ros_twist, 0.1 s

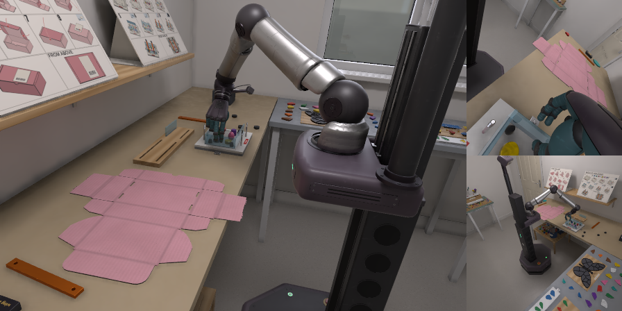R 434 -310 839, 1 -1 -100, -5 100 -1, 30, tips 15 24 124, 24 69 125, 6 69 125, -10 41 65, -22 40 58. Base. Camera 174 812 1294, 16 -89 -42, -97 -21 7

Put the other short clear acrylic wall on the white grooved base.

twist: {linear: {x: 0.028, y: -0.015, z: 0.096}, angular: {x: 0.00, y: 0.00, z: -0.46}}
gripper: {position: 0.030}
thumb: {thumb_x: 0.000, thumb_y: 0.000, thumb_z: 0.000}
index: {index_x: 0.000, index_y: 0.000, index_z: 0.000}
middle: {middle_x: 0.000, middle_y: 0.000, middle_z: 0.000}
ring: {ring_x: 0.000, ring_y: 0.000, ring_z: 0.000}
little: {little_x: 0.000, little_y: 0.000, little_z: 0.000}
cmd_vel: {linear: {x: 0.000, y: 0.000}, angular: {z: 0.00}}
